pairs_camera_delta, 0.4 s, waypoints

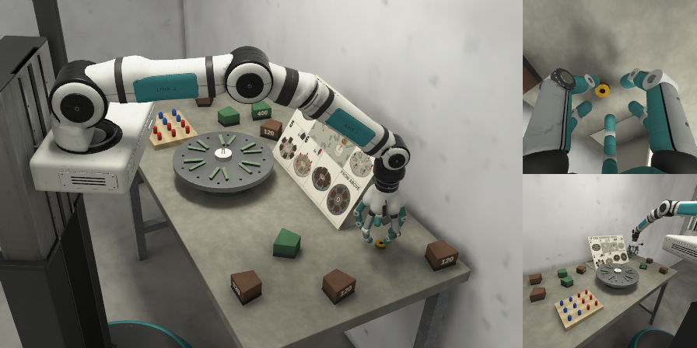R 309 152 1544, -2 81 58, -46 -53 72, 58, tips 0 -37 147, 35 -12 146, 22 30 147, -22 30 146, -35 -11 147. Base. Camera 1082, 2 -81 -58

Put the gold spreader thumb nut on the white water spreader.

position x=-4 y=-1 z=-6 rotation rx=+0.1 ry=+0.1 rz=-0.1 thumb thumb_x=+0 thumb_y=+0 thumb_z=+0 index index_x=+0 index_y=+0 index_z=+0 middle middle_x=+0 middle_y=+0 middle_z=+0 ring ring_x=+0 ring_y=+0 ring_z=+0 little little_x=+0 little_y=+0 little_z=+0 | base forward=+13 left=+17 turn_left=+0.0
